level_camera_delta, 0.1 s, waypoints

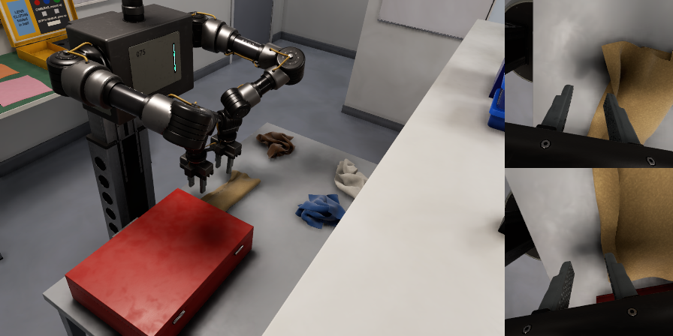R -135 886 1050, 0 100 6, 83 4 -56, 41. L -50 886 1170, -6 100 -2, 82 4 -56, 40. Base. Camera 941, 4 60 80, 100 -7 0

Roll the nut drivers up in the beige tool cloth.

R512502492503500501493 L508502486500500504494 B500500500
